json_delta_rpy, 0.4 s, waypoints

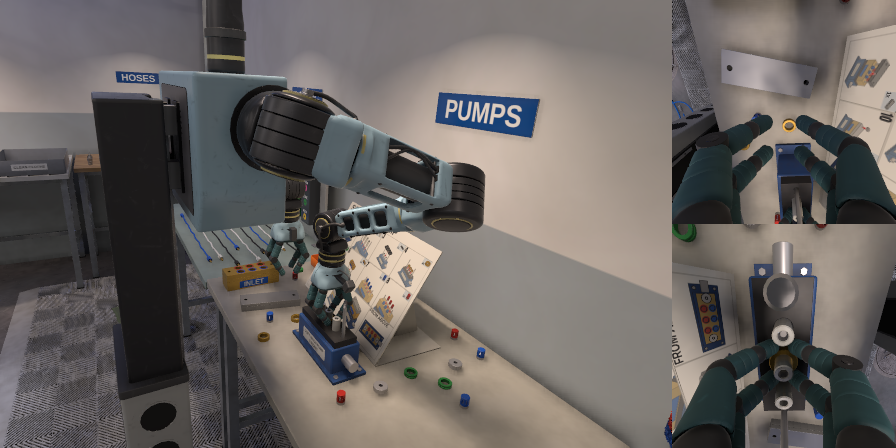R 271 -3 901, 0 0 -100, -100 0 0, 8, tips 19 -12 130, 19 12 130, -19 12 130, -19 -12 130. L 254 204 937, 0 0 -100, 100 -5 0, 22, tips 19 19 131, 19 -19 131, -19 -19 131, -19 19 131. Base. Camera -144 -723 1410, 48 82 -32, 87 -49 5

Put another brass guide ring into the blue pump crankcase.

{"right": {"position": {"x": 9.8, "y": -5.3, "z": 31.7}, "grip": 0.20, "thumb": {"thumb_x": 0.0, "thumb_y": -6.5, "thumb_z": 0.5}, "index": {"index_x": 0.0, "index_y": 6.5, "index_z": 0.6}, "middle": {"middle_x": 0.0, "middle_y": 6.5, "middle_z": 0.6}, "ring": {"ring_x": 0.0, "ring_y": -6.7, "ring_z": 0.5}}, "left": {"position": {"x": -36.6, "y": -34.8, "z": -28.1}, "rotation": {"roll": 0.0, "pitch": 0.0, "yaw": -17.2}, "grip": 0.19, "thumb": {"thumb_x": 0.0, "thumb_y": 0.1, "thumb_z": 0.0}, "index": {"index_x": 0.0, "index_y": -0.7, "index_z": 0.4}, "middle": {"middle_x": 0.0, "middle_y": 0.0, "middle_z": 0.1}, "ring": {"ring_x": 0.0, "ring_y": 0.0, "ring_z": 0.1}}, "base": {"forward": -0.2, "left": -0.2, "turn_left": 0.0}}
